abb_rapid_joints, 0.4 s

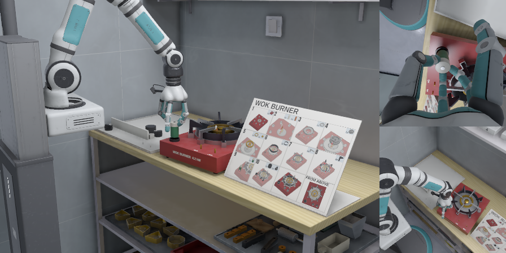R joints 14 14 128 1 38 15, 457 -99 145, 1 0 -100, 87 -50 1, 27, tips 0 -21 146, 89 -29 145, 13 18 146, -12 18 146, -89 -29 145. Torso joints 688. Base. Camera -443 -1584 626, 53 80 -28, 84 -55 -1
MoveAbsJ [14.3,13.7,127.6,0.5,37.9,15.0], vmax, fine, tool0;
g_MoveTo 27.2;
Set_thumb [0.0,-21.5,145.9];
Set_index [89.4,-29.0,144.7];
Set_middle [12.5,17.7,146.5];
Set_ring [-12.5,17.7,146.0];
Set_little [-88.7,-29.0,145.4];
Set_torso [687.7];
Set_base [0.0,0.0,0.0];

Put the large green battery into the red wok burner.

MoveAbsJ [14.3,14.9,127.9,0.6,36.3,14.9], vmax, fine, tool0;
g_MoveTo 12.4;
Set_thumb [0.0,-7.0,138.2];
Set_middle [4.5,5.8,139.5];
Set_ring [-5.7,7.7,140.1];
Set_little [-88.6,-29.0,145.5];
Set_base [-0.1,0.0,0.0];
